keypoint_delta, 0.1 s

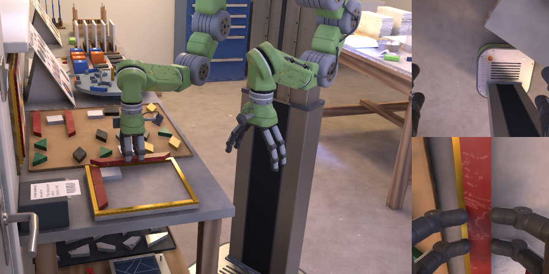R -186 636 1283, -1 100 1, 31 1 -95, 20, tips 18 -19 130, 18 16 130, -18 17 130, -18 -19 131. L 156 545 1152, 0 100 0, -76 0 65, 126, tips 18 74 147, 18 -74 147, -18 -74 147, -18 74 147. Base. Camera 682, 2 40 92, 100 -5 0

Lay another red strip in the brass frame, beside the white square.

R499500501505499485496499513t500507496i500488494m500488494r500513493 L500500500500500500500500500 B500500500
